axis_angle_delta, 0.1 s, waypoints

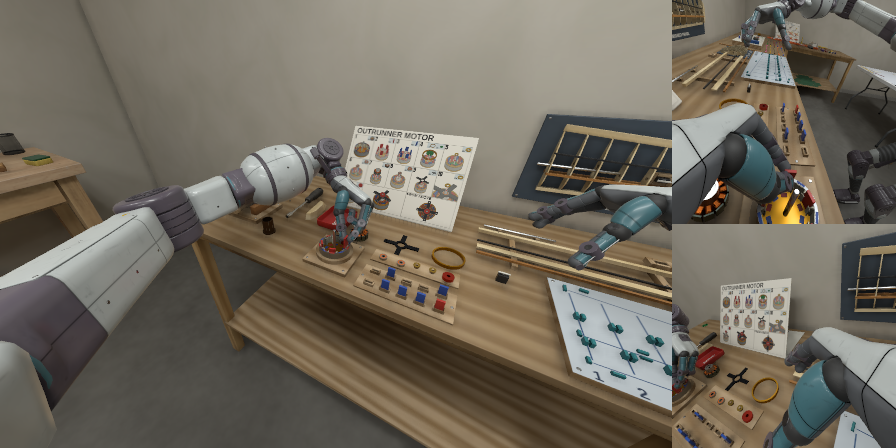R 773 -146 177, -18 65 -74, 97 26 -1, 119, tips 21 -14 152, 30 130 154, 6 130 155. L 729 265 67, -67 -11 -74, -19 98 3, 0, tips 21 -48 153, 25 -68 154, 9 -55 79. Base. Head 29 32. Camera 253 43 437, 74 40 -54, 48 -88 0

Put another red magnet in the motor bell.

right position: 0.0 -0.1 0.0; rotation: -0.73 -0.52 -0.45 0.7; thumb: 0.0 0.0 0.0; index: 0.0 0.0 0.0; middle: 0.0 0.0 0.0
left position: 0.0 -0.3 -0.6; gripper: 0.0; thumb: 0.2 -1.1 -0.4; index: 0.2 1.0 -0.4; middle: 0.0 0.0 0.0
base: 0.0 0.0 0.0
head: -0.9 0.0
